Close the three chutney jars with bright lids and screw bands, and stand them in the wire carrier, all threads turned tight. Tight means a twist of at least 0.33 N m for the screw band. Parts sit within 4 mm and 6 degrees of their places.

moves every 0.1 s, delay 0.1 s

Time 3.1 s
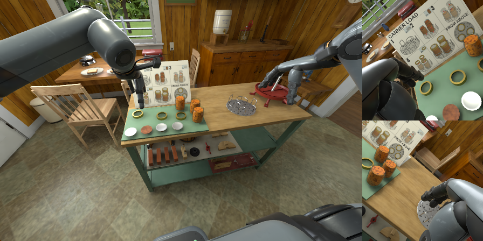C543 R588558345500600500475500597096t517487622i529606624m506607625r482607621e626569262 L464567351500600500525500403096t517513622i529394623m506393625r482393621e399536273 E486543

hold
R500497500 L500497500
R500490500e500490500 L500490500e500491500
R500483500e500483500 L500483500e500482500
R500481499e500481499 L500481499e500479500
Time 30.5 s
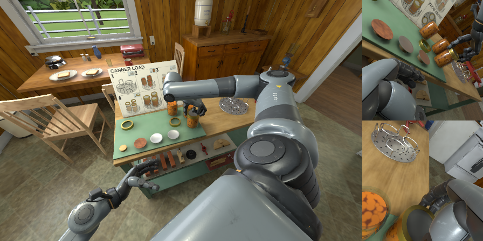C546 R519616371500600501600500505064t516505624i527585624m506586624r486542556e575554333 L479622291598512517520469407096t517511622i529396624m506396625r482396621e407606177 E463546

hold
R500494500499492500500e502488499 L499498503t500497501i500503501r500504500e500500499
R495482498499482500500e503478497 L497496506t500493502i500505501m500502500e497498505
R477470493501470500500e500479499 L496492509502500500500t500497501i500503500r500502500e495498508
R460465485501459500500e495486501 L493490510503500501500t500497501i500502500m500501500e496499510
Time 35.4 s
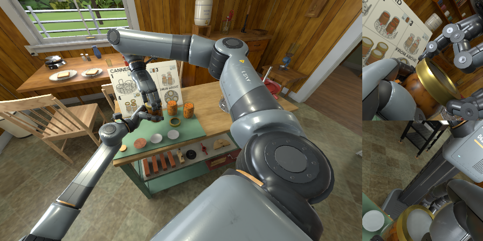C546 R471586354500600499548499412064t517506624i527586625m506586625r486542556e535535339 L477599354597512520520497402079t517499625i528405625m506402625r483403621e417607235 E463546

Lt499500500i500501500r500504500
Lt500490501i500506501m500504500r500505500
Lt500499500i500503500m500504500
Lt500496499i499506499m500509500r501507500
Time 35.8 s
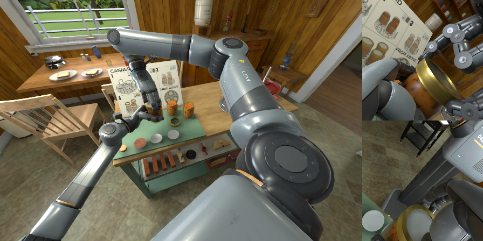C546 R471586354500600499548499412064t517506624i527586625m506586625r486542556e535535339 L477599354597512520521497402073t517496625i528408626m506405625r483407621e417607235 E463546

Lt500509498i501494499m500512500r501512500
Lm500512500r501512500
Lm500512500r500499500
Lt500494500i500504500m500500499r500499500
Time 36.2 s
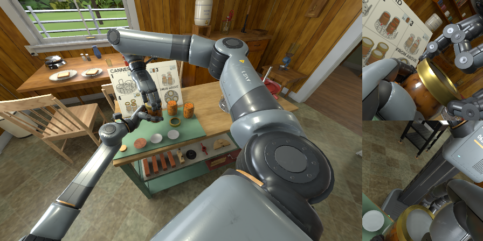C546 R471586354500600499548499412064t517506624i527586625m506586625r486542556e535535339 L477599354597512520521497402074t517502624i528405625m506417625r484417621e417607235 E463546

Lt501479501i499512501m500500499r500501500
Lt501468499i499518500m500504498r500504500
Lt501471498i499515500m500506499r500504500
Lt501475496i499517498m500514498r500506499
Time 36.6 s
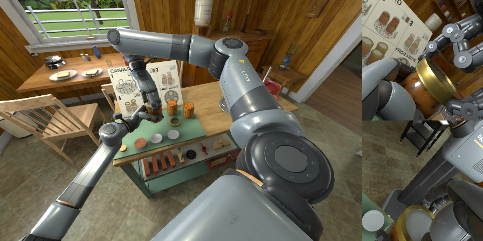C546 R471586354500600499548499412064t517505624i527586625m506586625r486542556e535535339 L477599354597512520520497402051t517485624i527416625m506420624r484416621e418607235 E463546

Lt502475494i499517498m500517497r500507499
Li499515498
Lm500514497r500507500
Li499511499r500507500
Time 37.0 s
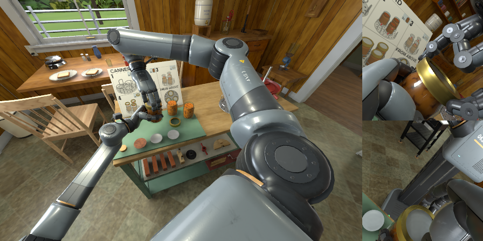C546 R471586354500600499548499412064t517505624i527586625m506586624r486542556e535535339 L477599354597512520521497402044t517483622i526421624m506424625r484418621e417607235 E463546

hold
R501498499500502500500
R501499499500515500500
R500499499500530499500
R501498499500542499500e527495499
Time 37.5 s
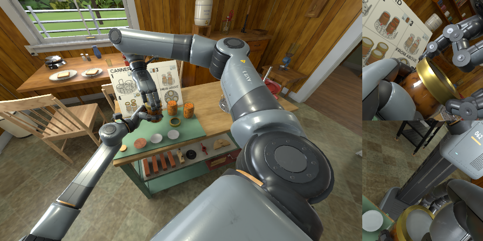C546 R471586354500600499539499408064t516505624i527586625m506586624r486542556e537535339 L477599354597512520521497402044t517483622i526421624m506424625r484418621e418607235 E463546

R501498499500550500500
R501498499500554500500e544491493
R501498499500554500500
R500498499500554500500
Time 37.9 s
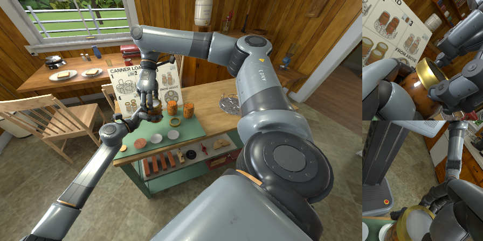C546 R471586354501600499470500405064t516505624i527586625m506586624r486542556e552533337 L477600354597512520520497402044t517483622i526421624m506424625r484418621e418607235 E463546

R500499498500553499500e545489481
R501499498500552499500
R501499499501551499500
R501499499501548499500
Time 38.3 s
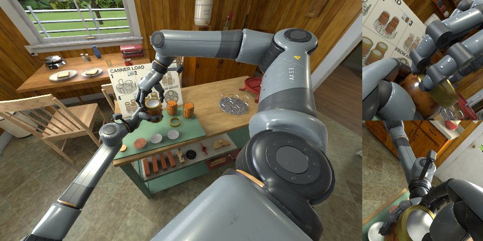C546 R471586354501600499411500455064t516506624i527586625m506586624r486542556e570529330 L478599354597511520520497402044t517483622i526421624m506424625r484418621e418608235 E463546

R501499499501543500500
R501500498501541499500
R500500498500541499500 Li500510500m500513496r500507499
R500500498500541499500e501498498
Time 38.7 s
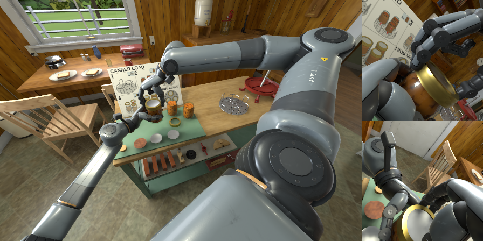C546 R471586354501600499402501521064t516506624i527586625m506587624r486542556e581528324 L478599354597511520520497402044t517483622i526421624m506424625r484418621e418608235 E463546

R500500498500544499500
R500500498500547499500 L499498500500500501500
R500500498500546498500
R499500499501542498500
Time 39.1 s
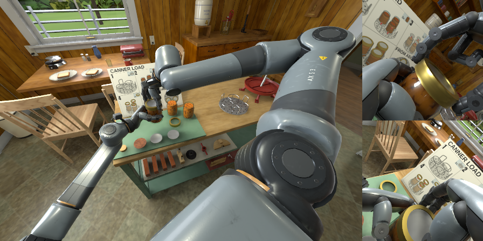C546 R471586354499600499436501577064t516506624i527586625m506586624r486542556e579527325 L477599354597511520520496402044t517483622i526421624m506425625r484419621e418607235 E463546

R499500498501535498500e471494514 L499499501
R500500498500527499500
R500500498500524499500
R500500498500523499500e476494507 Lt502477497i500510499r500507499
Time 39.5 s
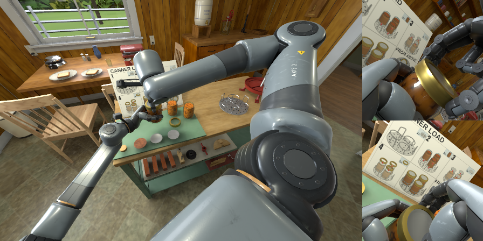C546 R471586354500600500484500599064t516506624i527586625m506587624r486542556e568526330 L477599354597511520520497402044t517483622i526421624m506425625r484419621e418607235 E463546

R500499499500523499500t506534495i499482498m499485496
R500499499500524499500i499482499m499484497
R500499499500520499500t510533496i499483498m499484497
R500498499500498500500 L500500500500500500500i500509500r500507499
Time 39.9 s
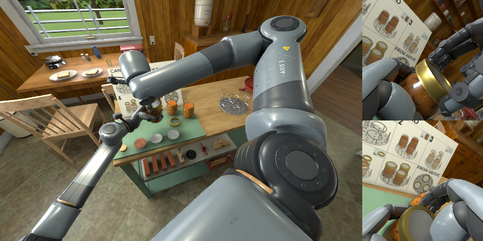C546 R471586354500600500513500599064t512506623i527586625m506587624r486542556e558524333 L478599354598511519519497402044t516484622i526422624m506425625r484419621e418607236 E463546

Rt512532496i499483498m499484497 Li500508500r500506499
L502499499i500509500r500506499
Rt507532496i499483499m499485497 Li500509499m500511495r500506499
Ri499483499m499485497 Li500510499r500506499
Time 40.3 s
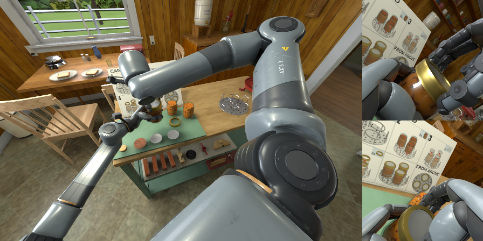C546 R471586354499600499515501599064t517506624i527586624m506587624r486542556e559524333 L477599354598511518518497402044t516484622i526421625m506425625r484419621e418607236 E463546

R499499500t507534496i499482499m499484497 Lt503480497i500508499m500510496r500505499
Ri499482499m499484497 Lt501492499i500503500m500504499r500502500
Rt507534495i499482498m499484496 Lt500501500i500499500m500500501r500499500
Ri499482498m499484497 Li500499500m500499500r500499500
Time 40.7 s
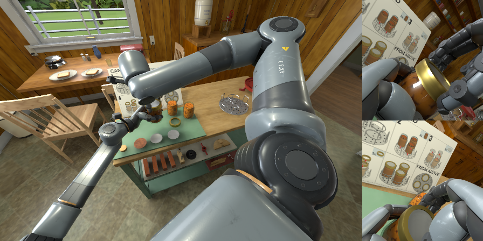C546 R471586354500600499515501599064t517506624i527586625m506587624r486542556e559524333 L477599354598511518518497402044t517484622i526421624m506425625r484419621e418607236 E463546

Ri499482498m499485497 Lt500501501i500498501m500498500r500498500
Rt503534495i499483498m499485497 Lt500502500i500498500r500498500
Ri499483499m499485497 Lt500504500i500497500m500495500r500496500
Rt502535495i499483499m499485497 Lt501510501i501491500m500487500r499491500
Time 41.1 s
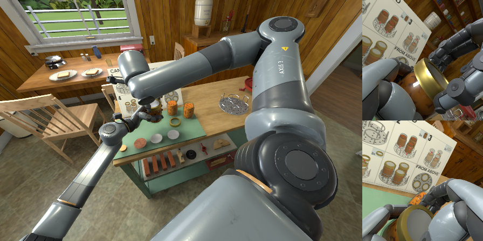C546 R471586354500600499516501599064t520506624i527586625m506586624r486542556e559524333 L478599354598511518519496402051t516487623i527417625m506423625r484417621e418607236 E463546

Ri499483499m499485497 Lt501516501i501486500m500483500r499487500
Lt501511500i501486499
Lt500505500i501493500r500497500
Rt501534495i499482498m499485497 Li500501500
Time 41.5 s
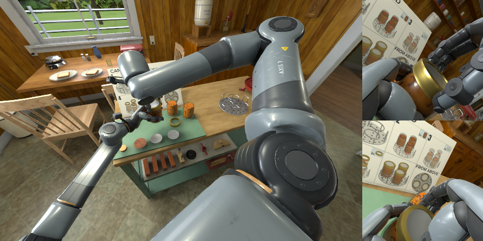C546 R471586354500600500516500599064t519506624i527586625m506586624r486542556e559524333 L478599354598511519519497402080t517502623i528403624m506406625r483404621e418607236 E463546

Lt500501500m500498499r500499500
L495499499499500500500t500503500i500499500m500496499r500497500
Rt501534495i500483499m499485497 L488498497498500500500i500498500m500496500r500497500
R500498499500503500500 L477497495497500499500i500498500
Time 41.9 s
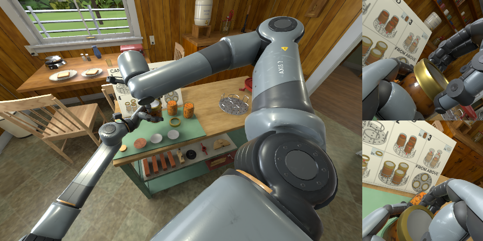C546 R471586354500600500516500599064t518506624i527586625m506586624r486542556e559524333 L477599354598512519519496402084t517504623i528403624m506403624r483403621e417607235 E463546

R500498499501506499500i500483499m499485497 L468496493496500499500
R499498499501508498500i500482498m499485497 L459496487494500499500
R500498499500508498500i500482498m499485497 L454496480493500499500
R507495503500505499500i500482498m499485497 L458503470494500499500
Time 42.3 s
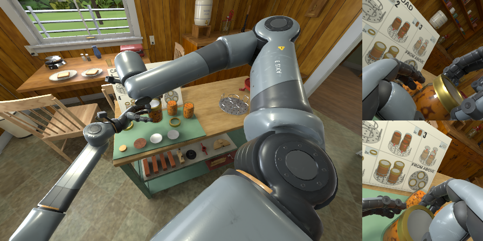C546 R471586354501600500524500597064t517506624i527586625m506587624r486542556e556524334 L463598351598512518519489403088t517506623i528401624m506400625r483401621e410604231 E463546

R516492509i500483499m499485497 L465511462494500498500
R531492518i500483499m499485497 L474521458493500498500
R544494526i500483499m499485497e542502485 L481528460493501499500
R551497530i500482498m499485497e546505481 L486532466494501499500
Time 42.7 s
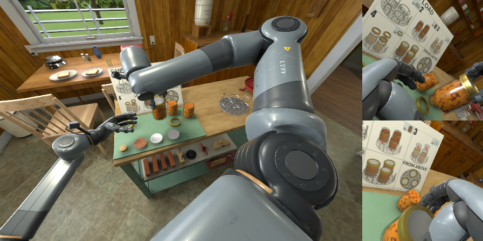C546 R478584359502600500528499596064t517506624i527586625m506587624r486542556e562525332 L448603336598511518520479404088t517505623i528401624m506400625r483401621e403604215 E463546

R552499531i500482498m499485497e545507478 L490530474495501499500
R553501532i500482498m499485497 L494524482496501499500
R553501532501501500500i500483499m499485497 L496517488497501499500
R553502532i500483499m499485497 L498509493
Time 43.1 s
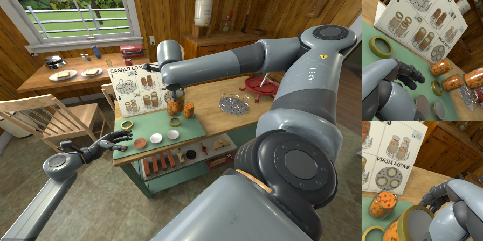C546 R498584371502600500528500596064t517506624i527586624m506587624r486542556e582527323 L443614324598511516519471406088t517505623i528401624m506400625r483401621e402606204 E463546

R552503532i500483499m499485497 L500503498499500500500
R551503532i500482498m499484497
R552503532i500482498m499484497
R552504531500500501500i500482498m499485497
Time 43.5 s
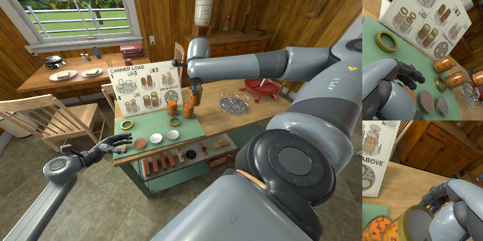C546 R524586387502600500528499596064t517506624i527586625m506587624r486542556e593531313 L442618322598511516519469407088t517505623i528401624m506400625r483401621e403606203 E463546

R552504531i500483499m499485497
R552505532501500500500i500483499m499485497
R552505532i500483499m499485497
R552506532i500482498m499484497
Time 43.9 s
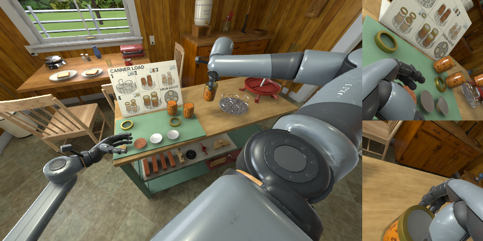C546 R547589402502600500528500596064t517506624i527586625m506587624r486542556e598532307 L442618322598511516519469407088t517505623i528401624m506400625r483401621e402606203 E463546

R552507532i500482498m499484497
R551509531i500482498m499485497
R551509531i500483499m499485497
R551511532i500483499m499485497
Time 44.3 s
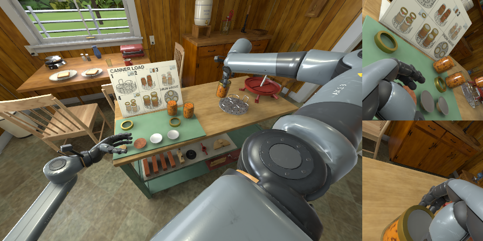C546 R570593416502600499528500596064t517506624i527586624m506587624r486542556e598532308 L442618322598511516519469407088t517505623i528401624m506400625r483401621e402606203 E463546

R549513531i500483499m499485498
R544515528i500482498m499484497e482505523
R537516524502501500500i500482498m499484497e480505524
R525514518i500482498m499484497
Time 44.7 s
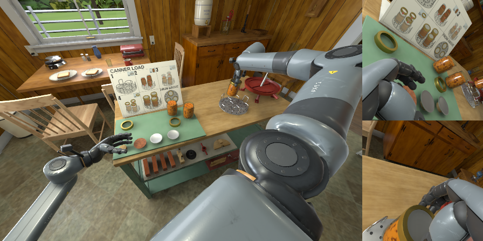C546 R592600429502600499528501596064t516506624i527586625m506587624r486542556e591534317 L442618322598511516519469407088t517505623i528401624m506400625r483401621e402606202 E463546

R513513509i500483499m499484497
R504508504i500483499m499484497
R500501501i500483499m499484497
Ri500482498m499484497
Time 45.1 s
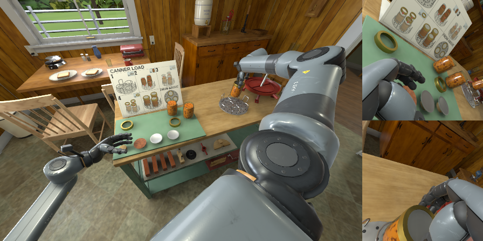C546 R600606435502600500528499596064t516506624i527586625m506587624r486542556e586537323 L442618322598511516519469407088t517505623i528401624m506400625r483401621e403607202 E463546

Ri500482498m499484497
Ri500482498m499484497
Ri500483499m499484497
Ri500483499m499484497
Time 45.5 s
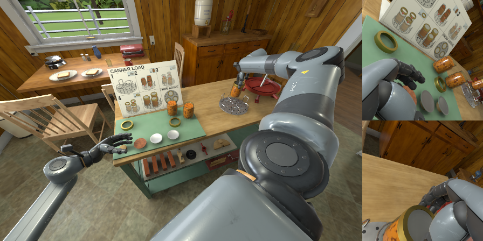C546 R600606435502600501529499596064t516506624i527586624m506587624r486542556e586537323 L442618322598511516518469407088t517505623i528401624m506400625r483401621e403607203 E463546

R499497499i500483499m499484497
Ri500482498m499484497
Ri500482498m499484497
Ri500482498m499484497
Ri500483499m499484497
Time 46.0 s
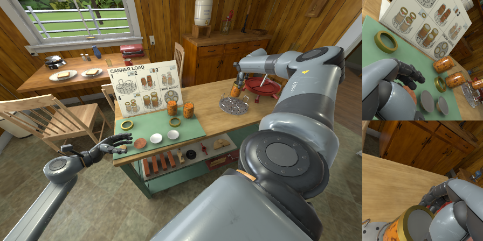C546 R600606435502600501529499596064t516506624i527586624m506587624r486542556e586537323 L442618322598511516518469407088t517505623i528401624m506400625r483401621e403607203 E463546

R500499500i500483499m499484497
R500504502499500499500i500483499m499484497
R500508503498500499500i500482498m499484497
R499510502i500482498m499484497
